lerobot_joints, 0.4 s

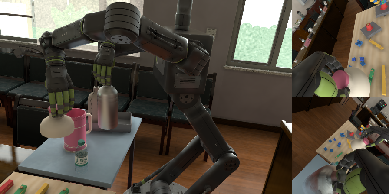R joints 69 24 -59 126 75 -84 17, 326 31 343, 0 0 -100, 23 97 0, 27, tips 15 25 124, 22 67 125, 4 68 125, -13 62 122, -28 64 109. L joints 117 29 -127 86 99 -103 152, 500 280 323, 0 0 -100, 27 -96 0, 39, tips 15 -18 124, 21 -72 125, 4 -73 126, -12 -66 122, -27 -68 109. Torso joints 411. Base. Camera 361 1035 670, -19 -91 -36, -98 17 8
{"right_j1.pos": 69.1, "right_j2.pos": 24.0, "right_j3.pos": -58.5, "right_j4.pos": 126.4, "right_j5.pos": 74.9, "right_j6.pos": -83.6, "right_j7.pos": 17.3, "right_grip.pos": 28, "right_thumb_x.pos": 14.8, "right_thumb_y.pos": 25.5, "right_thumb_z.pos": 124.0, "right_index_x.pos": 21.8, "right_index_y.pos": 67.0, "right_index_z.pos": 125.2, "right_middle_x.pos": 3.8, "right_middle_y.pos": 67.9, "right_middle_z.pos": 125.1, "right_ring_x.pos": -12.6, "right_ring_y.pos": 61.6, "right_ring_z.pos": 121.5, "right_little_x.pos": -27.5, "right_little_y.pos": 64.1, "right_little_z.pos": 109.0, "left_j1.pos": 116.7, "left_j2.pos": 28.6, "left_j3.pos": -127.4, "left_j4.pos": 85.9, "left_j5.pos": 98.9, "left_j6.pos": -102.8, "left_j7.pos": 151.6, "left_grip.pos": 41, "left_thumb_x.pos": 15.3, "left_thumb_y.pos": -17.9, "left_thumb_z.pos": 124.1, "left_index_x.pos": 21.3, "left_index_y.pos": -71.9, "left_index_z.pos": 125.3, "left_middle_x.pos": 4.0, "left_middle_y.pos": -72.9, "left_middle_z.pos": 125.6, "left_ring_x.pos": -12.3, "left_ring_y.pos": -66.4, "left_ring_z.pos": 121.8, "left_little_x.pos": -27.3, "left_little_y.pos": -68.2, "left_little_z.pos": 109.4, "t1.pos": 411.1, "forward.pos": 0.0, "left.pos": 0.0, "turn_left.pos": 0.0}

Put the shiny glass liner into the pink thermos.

{"right_j1.pos": 79.0, "right_j2.pos": 23.4, "right_j3.pos": -54.5, "right_j4.pos": 117.3, "right_j5.pos": 73.3, "right_j6.pos": -91.2, "right_j7.pos": 31.7, "right_grip.pos": 13, "right_thumb_x.pos": 16.7, "right_thumb_y.pos": 45.3, "right_thumb_z.pos": 118.3, "right_index_x.pos": 20.6, "right_index_y.pos": 54.9, "right_index_z.pos": 122.1, "right_middle_x.pos": 4.2, "right_middle_y.pos": 61.9, "right_middle_z.pos": 123.2, "right_ring_x.pos": -12.6, "right_ring_y.pos": 61.9, "right_ring_z.pos": 121.5, "right_little_x.pos": -27.7, "right_little_y.pos": 64.3, "right_little_z.pos": 109.0, "left_j1.pos": 116.8, "left_j2.pos": 28.6, "left_j3.pos": -127.4, "left_j4.pos": 86.0, "left_j5.pos": 98.9, "left_j6.pos": -102.8, "left_j7.pos": 151.7, "left_grip.pos": 25, "left_thumb_x.pos": 16.3, "left_thumb_y.pos": -32.0, "left_thumb_z.pos": 121.9, "left_index_x.pos": 20.6, "left_index_y.pos": -64.0, "left_index_z.pos": 123.5, "left_middle_x.pos": 4.6, "left_middle_y.pos": -67.0, "left_middle_z.pos": 123.9, "left_ring_x.pos": -12.3, "left_ring_y.pos": -66.3, "left_ring_z.pos": 121.8, "left_little_x.pos": -27.2, "left_little_y.pos": -68.0, "left_little_z.pos": 109.3, "t1.pos": 411.2, "forward.pos": 0.0, "left.pos": 0.0, "turn_left.pos": 0.0}
